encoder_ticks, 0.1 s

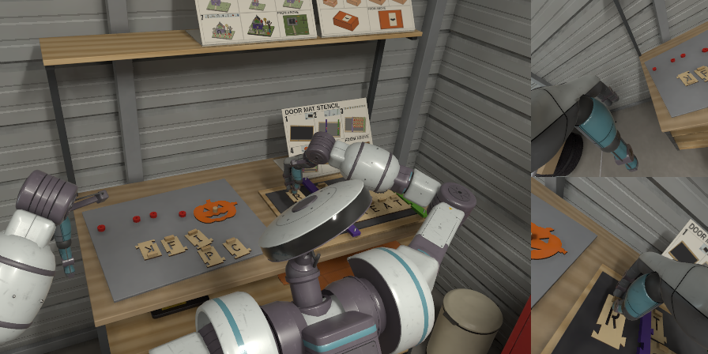R joints 123 66 -75 111 67 -76 46, 771 -329 92, 0 -1 -100, 100 0 0, 6, tips 21 45 153, 29 71 154, 6 71 155. L joints 29 85 60 129 90 -110 46, 455 476 304, 0 1 -100, -97 -26 0, 119, tips 21 14 152, 30 -130 154, 6 -130 154. Torso joints 279. Base. Camera -449 439 1021, 75 -40 -53, -44 -90 6
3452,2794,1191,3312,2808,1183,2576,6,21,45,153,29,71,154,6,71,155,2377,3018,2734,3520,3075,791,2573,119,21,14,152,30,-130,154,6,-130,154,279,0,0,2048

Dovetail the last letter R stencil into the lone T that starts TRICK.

3444,2822,1195,3262,2829,1216,2504,0,24,69,143,29,55,148,6,62,150,2376,3017,2732,3522,3073,792,2572,119,21,14,152,30,-130,154,6,-130,154,280,0,0,2048
